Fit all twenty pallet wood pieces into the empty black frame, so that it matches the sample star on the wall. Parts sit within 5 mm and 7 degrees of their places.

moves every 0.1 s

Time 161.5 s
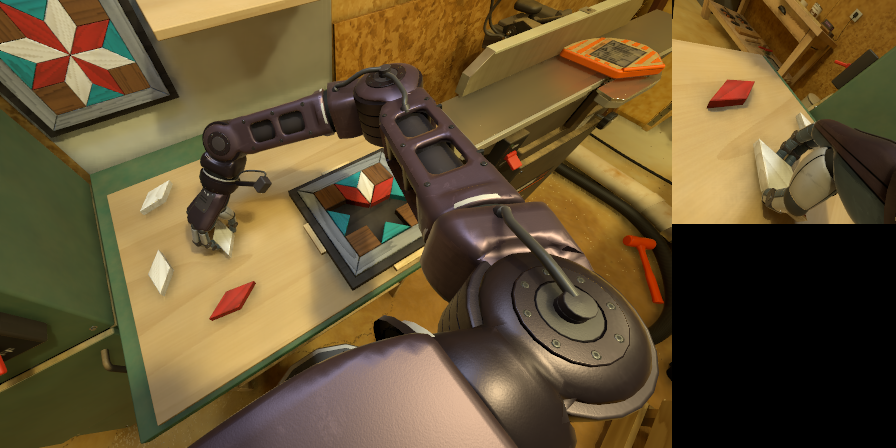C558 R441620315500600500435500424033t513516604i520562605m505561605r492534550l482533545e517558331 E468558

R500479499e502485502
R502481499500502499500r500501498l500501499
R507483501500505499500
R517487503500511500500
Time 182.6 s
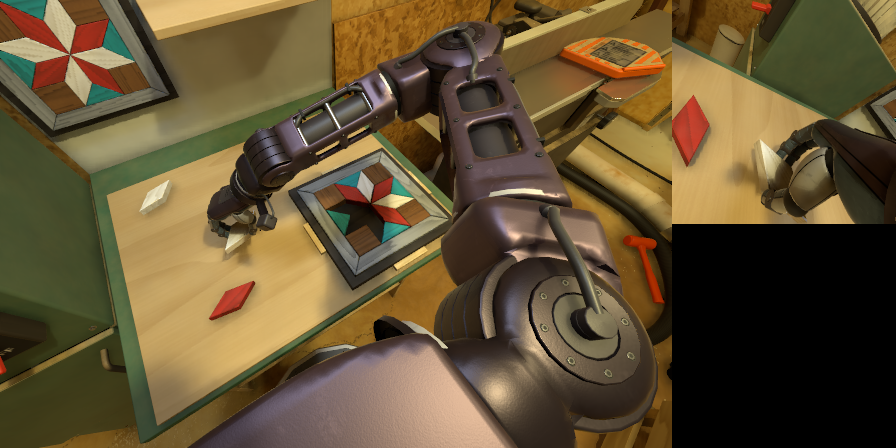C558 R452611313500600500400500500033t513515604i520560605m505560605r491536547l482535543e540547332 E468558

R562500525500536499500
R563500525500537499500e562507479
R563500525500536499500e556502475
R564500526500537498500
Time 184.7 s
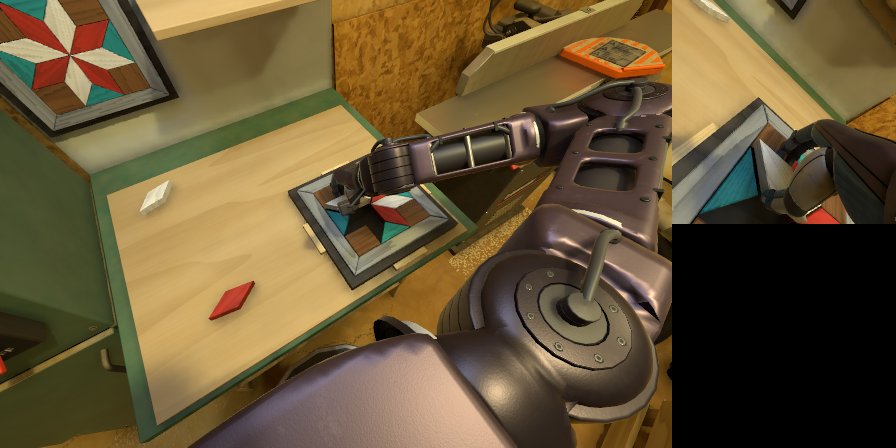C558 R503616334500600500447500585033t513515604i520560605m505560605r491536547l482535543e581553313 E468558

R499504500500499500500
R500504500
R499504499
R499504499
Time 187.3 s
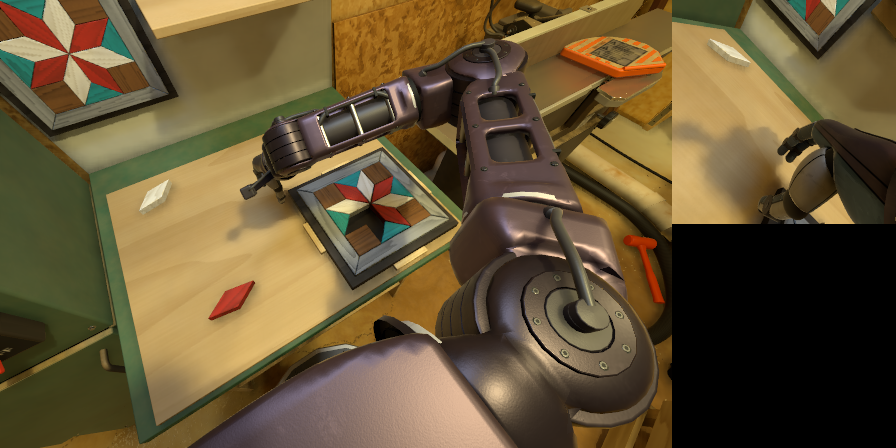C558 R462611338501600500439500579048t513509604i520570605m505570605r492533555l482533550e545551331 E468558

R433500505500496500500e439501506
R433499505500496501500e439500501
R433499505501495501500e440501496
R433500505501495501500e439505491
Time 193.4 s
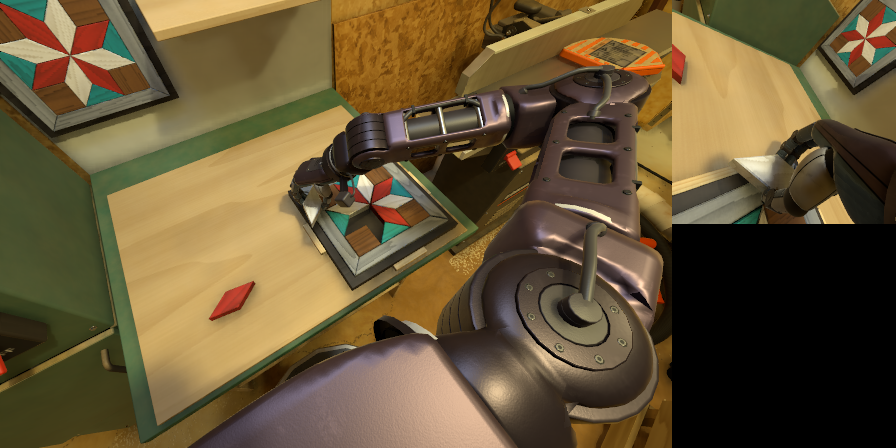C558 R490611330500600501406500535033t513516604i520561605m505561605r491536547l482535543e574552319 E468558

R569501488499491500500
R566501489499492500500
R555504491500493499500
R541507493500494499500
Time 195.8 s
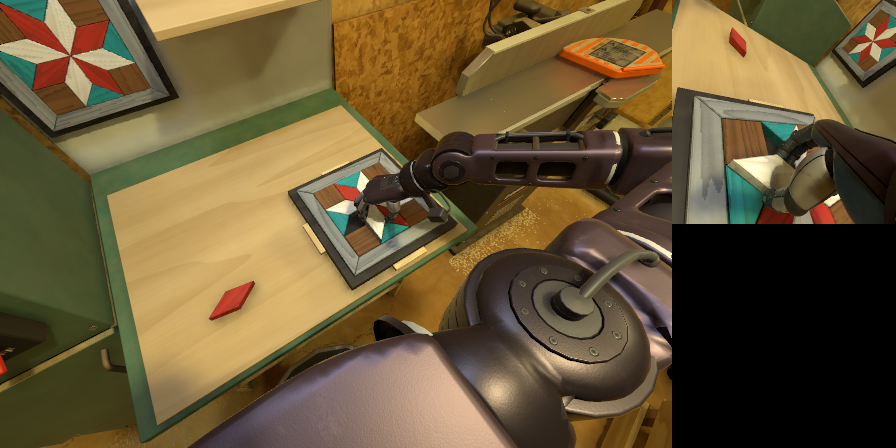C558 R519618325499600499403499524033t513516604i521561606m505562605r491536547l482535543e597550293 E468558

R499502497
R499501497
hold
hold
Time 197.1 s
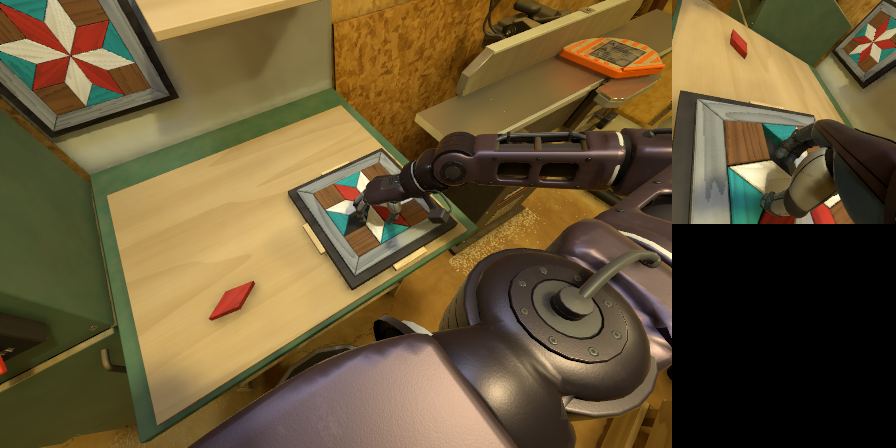C558 R519617324499600499403500524040t512513605i520565606m505565606r491536547l482535543e597550293 E468558

R496487499t500497500r500498505l500498504
R491488500r500499503l500499503
R480491501500501499500r500500502
R467494500500502499500t500501500r500500502l501500501
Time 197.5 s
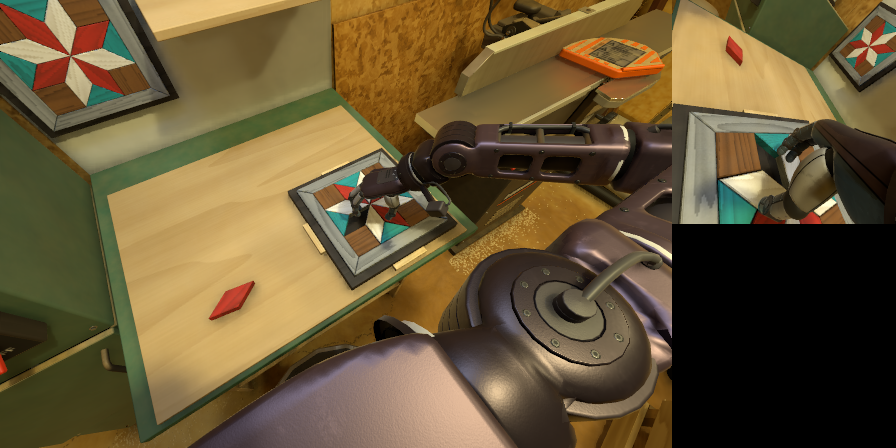C558 R516612324500600499403500525049t512509605i520570606m505570606r492534551l482533547e596550294 E468558

R450497496500502500500l501500501
R439499491500503500500r500500502l500500501e459504551
R434500483500503500500r500500502l500500501e449504553
R435500477501503500500l500500501e441504550
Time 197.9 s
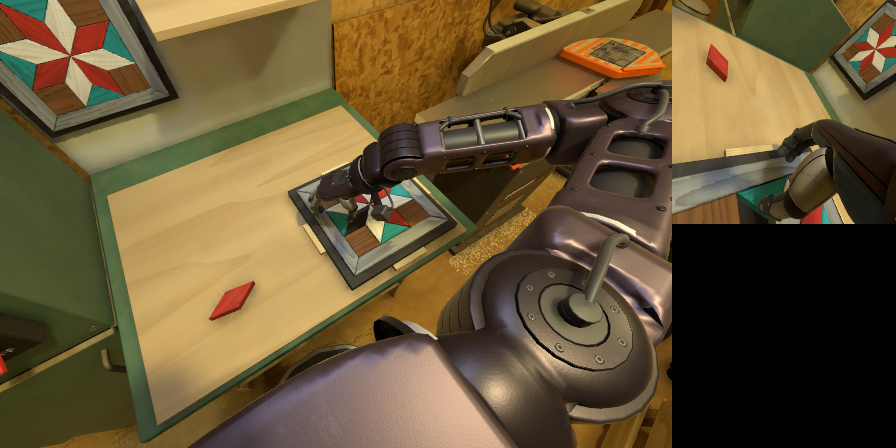C558 R497612322500600499404501527048t512509605i520570606m505570606r492534553l482533548e581552313 E468558

R437500468501503500500r500500502l500500501e435509545
R441500463501503500500l500500501
R445499457500504501500l500500501
R448500453500504501500
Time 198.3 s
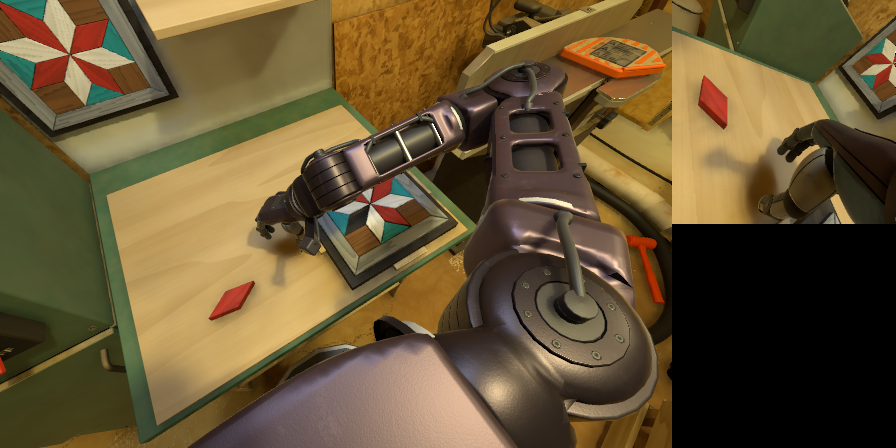C558 R471611308501600500405501532048t512509605i520570606m505570606r492533556l482533549e554556328 E468558

R452500449500503501500e416515513
R456501448500503500500e411500506
R465505455e421491499
R475511465500502500500e438491494
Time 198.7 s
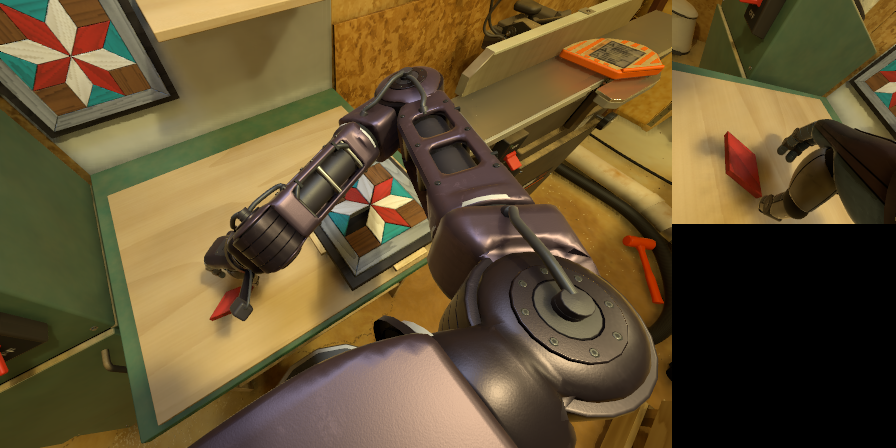C558 R454613289501600500407500536048t512509605i520570606m505570606r492533556l482533550e521558331 E468558

R486515478e460493493
R492516488e476496495
R497511495e489498497
hold
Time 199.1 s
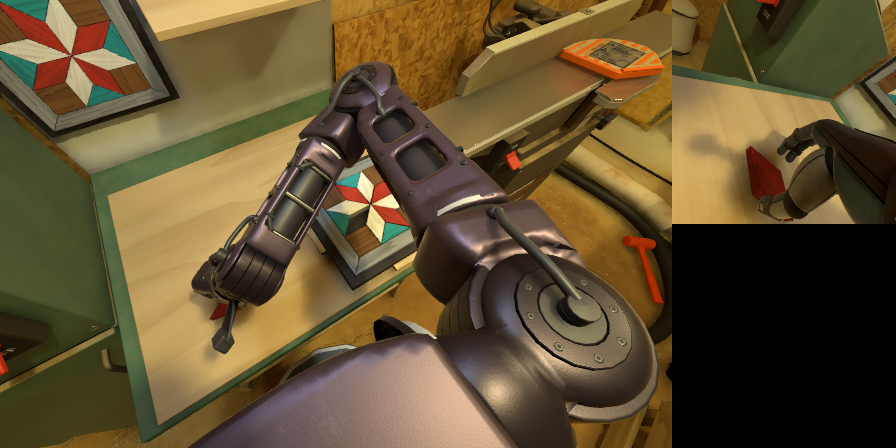C558 R450618283500600500407500537048t512509605i520570606m505570606r492533556l482533550e509557329 E468558

R500500499
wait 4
R500500499
hold
hold
R500505499t500504500i499496500m500494500e498501499
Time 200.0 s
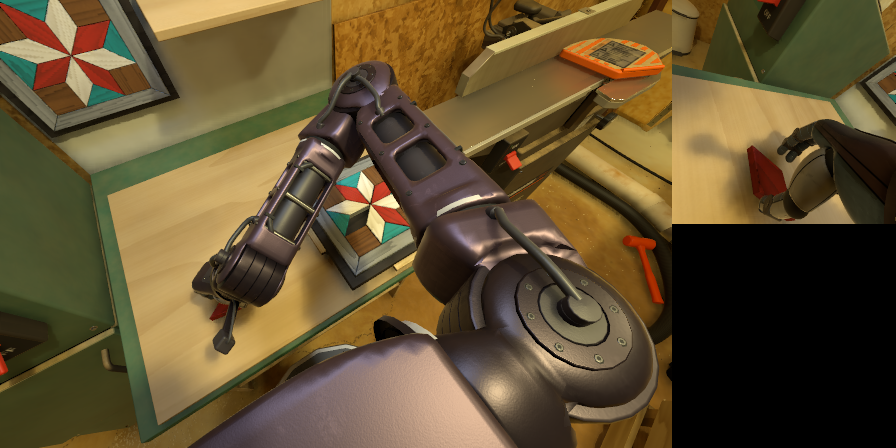C558 R450619283500600500407500537048t512510605i520570606m505570606r492533556l482533550e509557329 E468558

R500511500e498502499
R500513500501501500500t500505500i500495500m500494500e496503499
R500510500t500504500i500495500m500494500e496501499
R500506499t500504500i500494500m500494500e497501499
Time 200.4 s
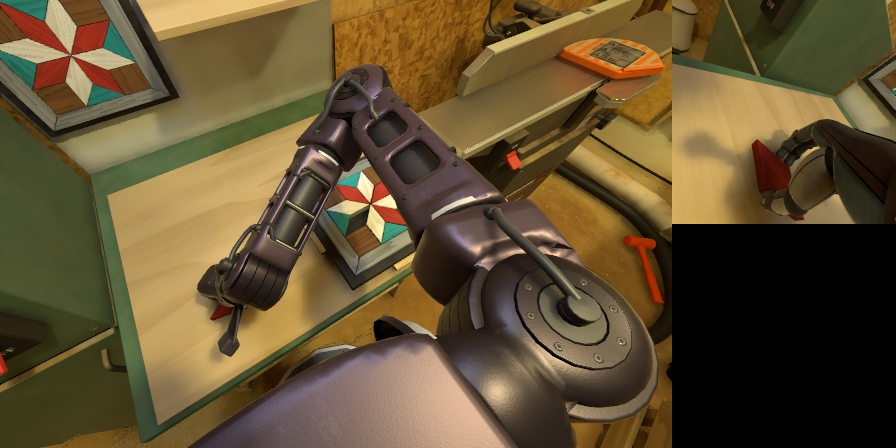C558 R451623283500600501407500537036t512514605i520563606m505562606r492533556l482533550e508557329 E468558

R499503499t500499500i500494500m500499500e498499500
Rt500501499i500498499m500498499e499500500
Rt501508499i500497499m500496498r500500499
R500500499t501516498i499495499m500493498r500500497l501500498
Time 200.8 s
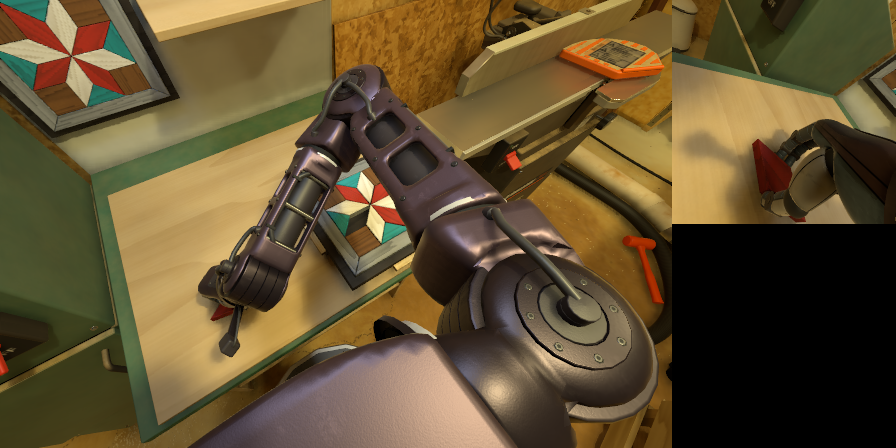C558 R450624283500600501407500537035t512513604i520561605m505561605r492533556l482533550e507558329 E468558

Rt502519496i499493498m500492497
Rt501518496i499492498m500491497r500500497
Ri499491498m500490497l501500498
Rr500500498
R499499499r500500498l500500498
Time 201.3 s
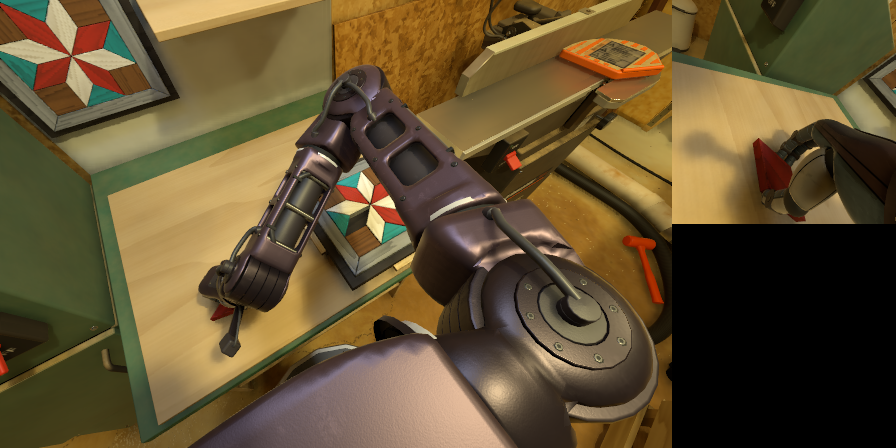C558 R451624283500600501407500537033t513515604i520560605m505560605r492533551l483533546e507558329 E468558

R500492499
R500485499r500500498l500500498
R500480499e497477501
R500480499
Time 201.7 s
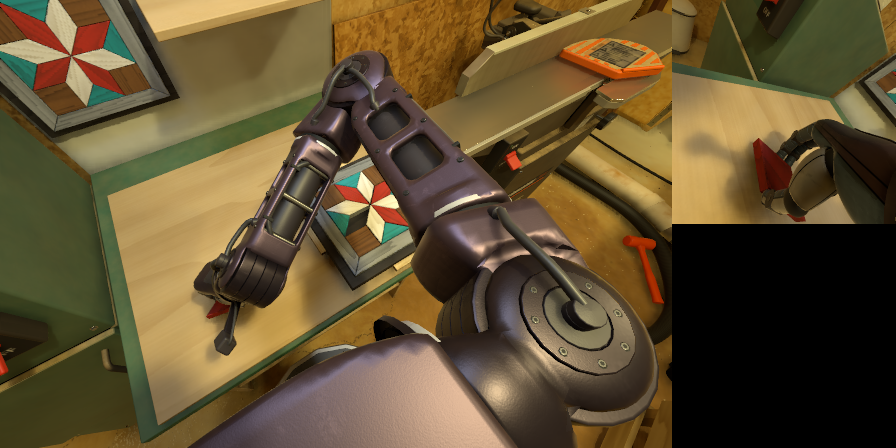C558 R451618283500600501407500537033t513515604i520560605m505560605r492533549l482533544e507553329 E468558

R500481501r500501499l500501499e498470501
R503484505500499500500e507475502
R508487515e521480505
R514492525500498500500
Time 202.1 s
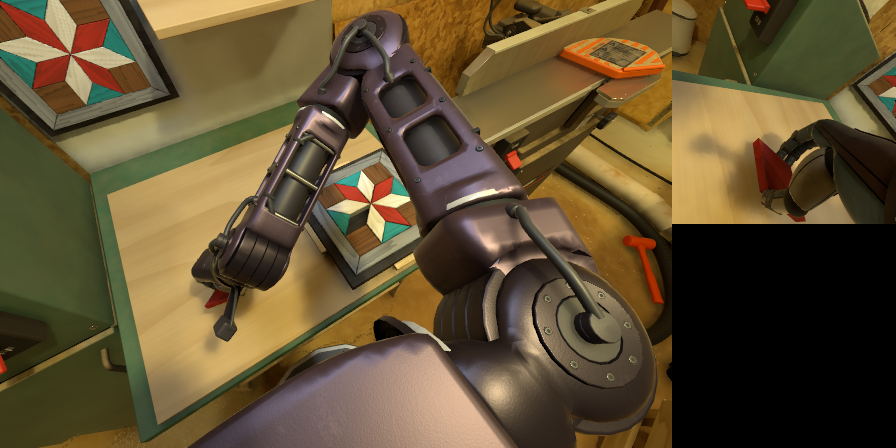C558 R452612286500600501407500537033t513515604i520560605m505560605r492534548l482534544e510544330 E468558

R523494537500498500500r500501499l500501499
R531499545500497500500
R537500549500497500500
R540499547500497500500e578496492
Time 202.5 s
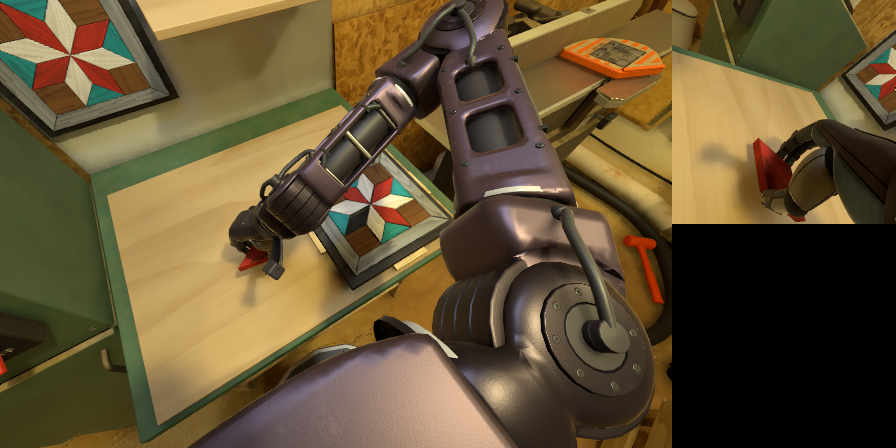C558 R465611305500600500405499533033t513515604i520560605m505560605r492535548l482535543e535540332 E468558

R543499542500497499500r499501499e579506485
R546499539500497499500e578513477
R551500533500496500500e576515469
R555500528500496500500e571516461
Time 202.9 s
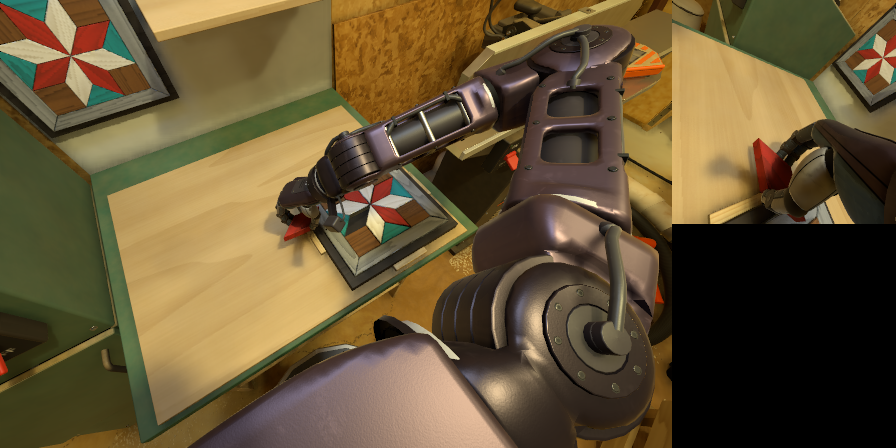C558 R484612319499600500404500528033t513515604i520560605m505560605r491536547l482535543e565545323 E468558

R558500520500496499500e566516455
R557501513500497499500e558517451
R549503506501497500500
R537507501
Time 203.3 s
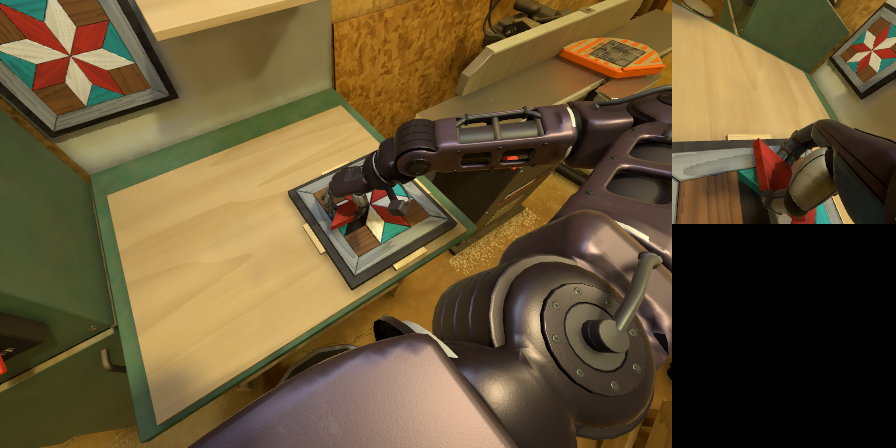C558 R504612324499600500403499525033t513515604i520560605m505560605r491536547l482535543e588550306 E468558

R523510499500498499500
R512511499
R504508500
hold
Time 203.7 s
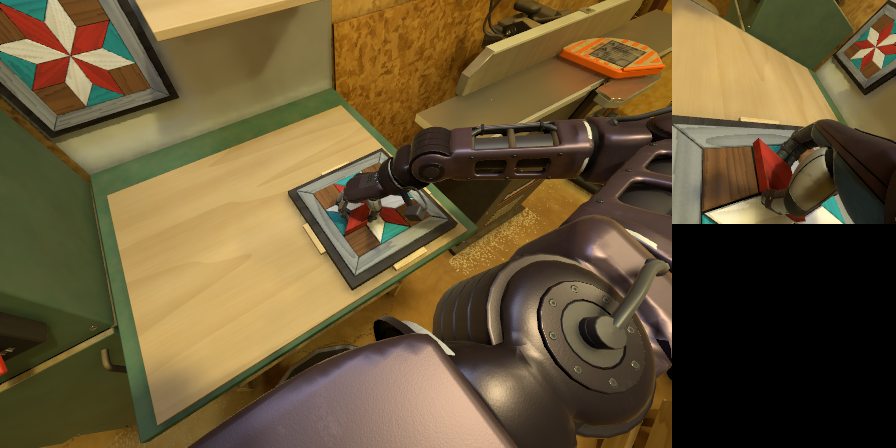C558 R509616324500600500403500524033t513515604i520560605m505560605r491536547l482535543e592551300 E468558

hold
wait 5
R498500501501498500500
R497502503501497500500
R497503502
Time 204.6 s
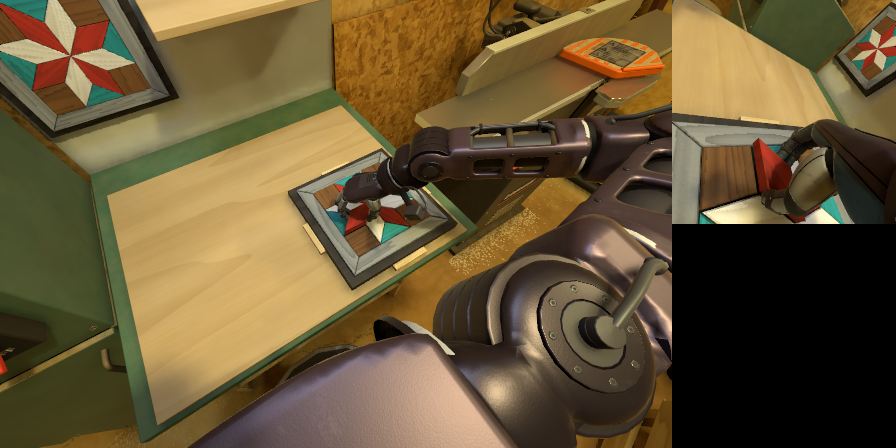C558 R509616325500600501402500521033t513515604i520560605m505560605r491536547l482535543e592551301 E468558

R498504501
R499504500
R499504500i500492499
R499504499
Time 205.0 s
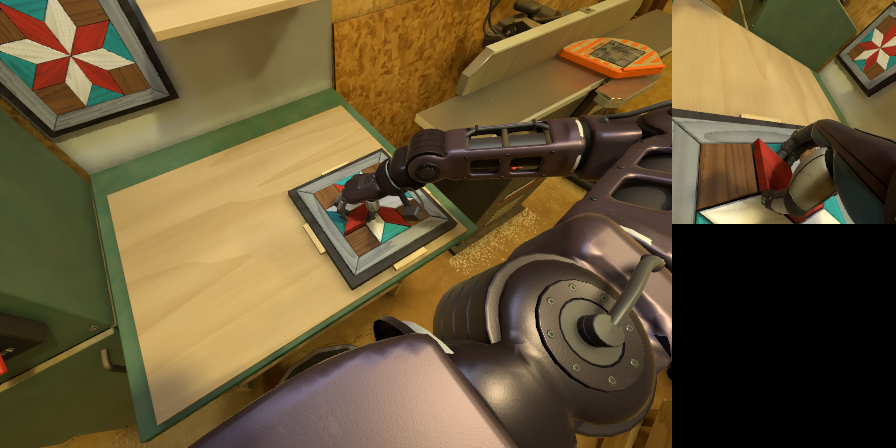C558 R509617325500600501402500521033t513515604i520560605m505560605r491536547l482535543e591551302 E468558

R499503499
R499502499
R499501499
hold
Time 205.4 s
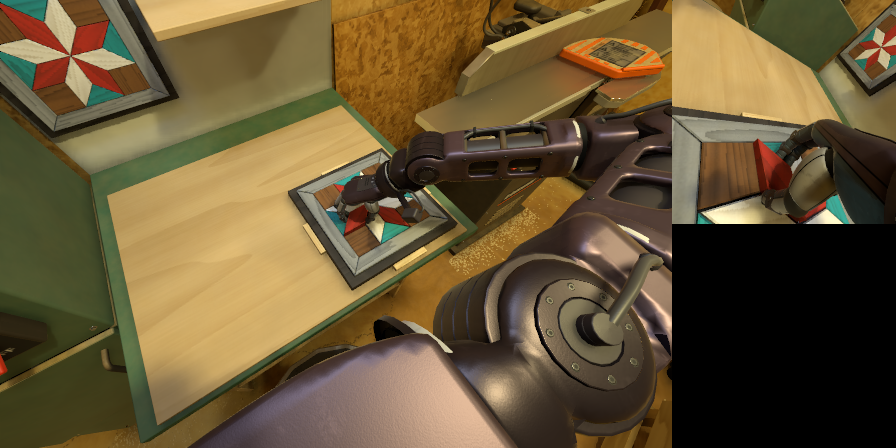C558 R509618325500600501402500521033t513515604i521560605m506560605r491536547l482535543e591551302 E468558

hold
hold
Rt500509499i499496499m500495499
R499498499t501500500i500499500m500499500
R499497499t500498500i500502500m500502500
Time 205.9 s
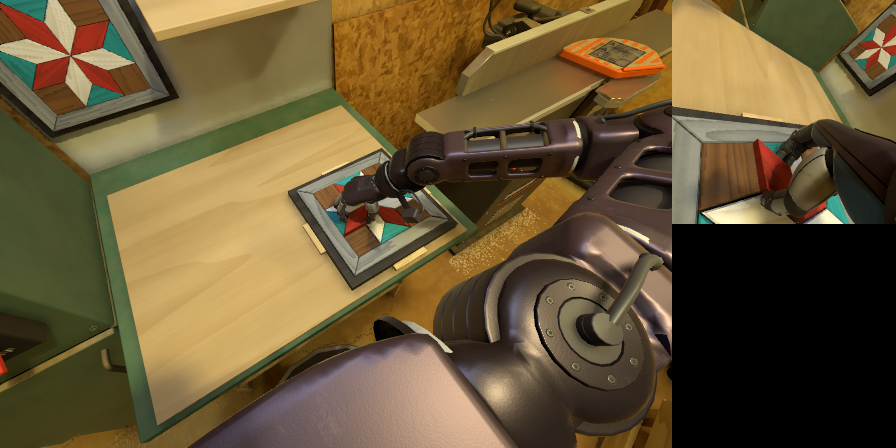C558 R509618325500600501402500521034t513514605i520561605m506561606r491536547l482535543e591551302 E468558

R499495499t500496500i500504500m500504500
R500492500t500491500i500512500m500512500r500500501l500500501
R500488500t500491500i500512500m500512500r501497503l500498504
R501486502t500495500i500508500m500508500r500498505l500499503
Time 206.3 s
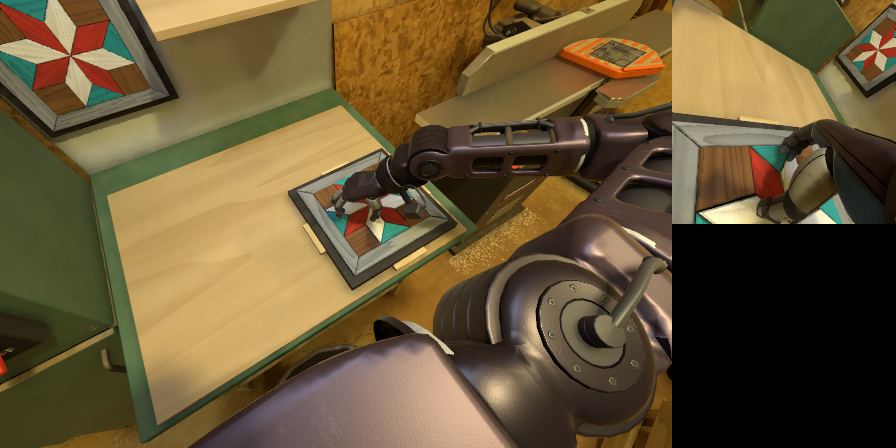C558 R509615325500600501402500521055t513505605i520573606m506573606r492534549l482534545e592551301 E468558

R504485504r500499503l501499505
R511483510r500500502
R519481517r500500502l501499503
R529477526499500500500
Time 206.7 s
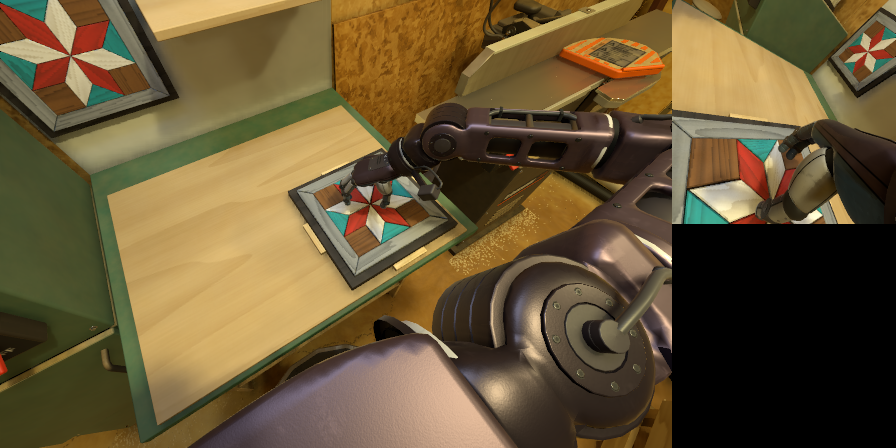C558 R513609329500600501402500521057t513504605i520574606m506574606r492533552l482533549e594551297 E468558

R537473533r500500502l500500501
R541471537r500500502
R540472536
R534476531r500500501e499503499
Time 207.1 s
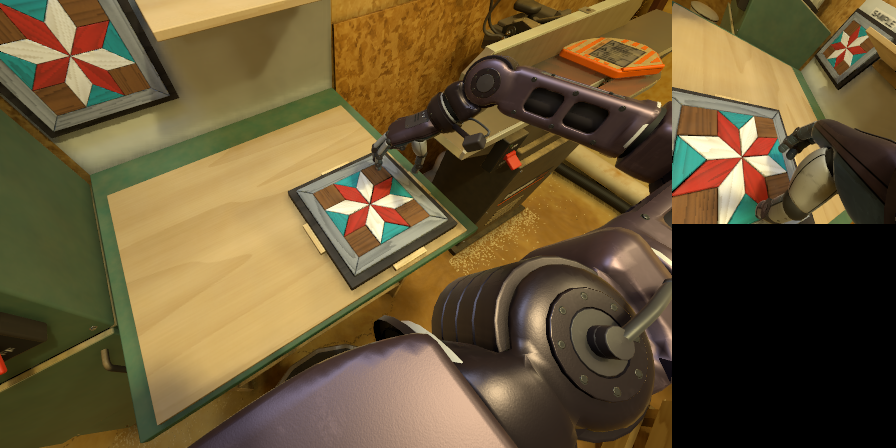C558 R530597344499600500402499521057t513504605i520574606m506574606r492533555l482533550e597552292 E468558

R525482523
R515489515
R508494508
hold
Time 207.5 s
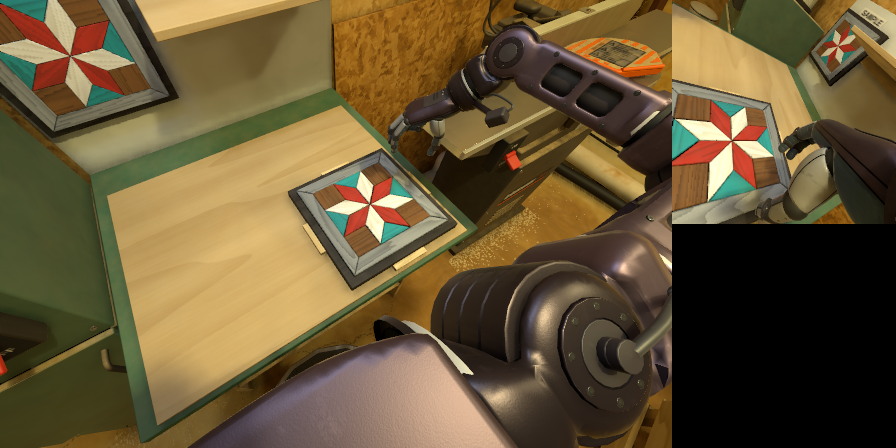C558 R536593349499600500402500521057t513504605i520574606m506574606r492533555l482533550e597552293 E468558

hold
hold
hold
hold
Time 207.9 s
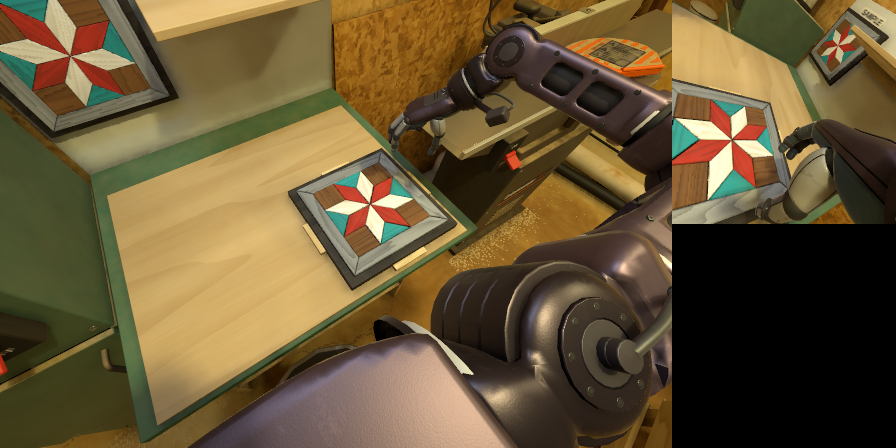C558 R536593349500600500402500521057t513504605i520574606m506574606r492533555l482533550e597552293 E468558

hold
hold
hold
hold
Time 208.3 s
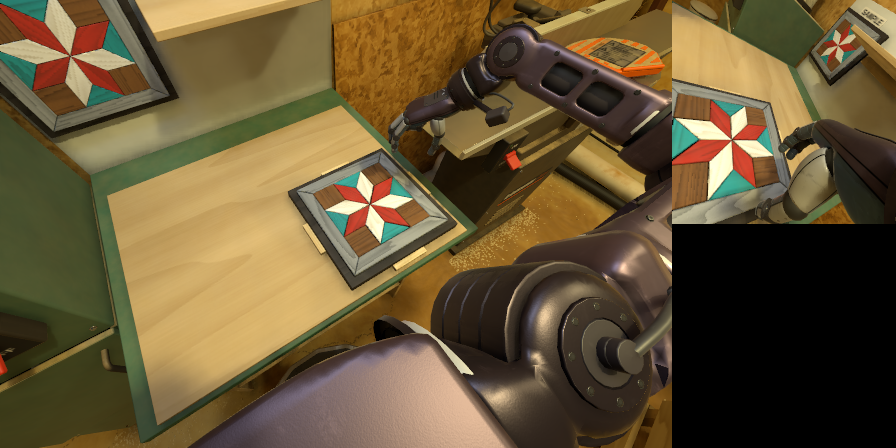C558 R536593349500600500402500521057t513504605i520574606m506574606r492533555l482533550e597552293 E468558

done
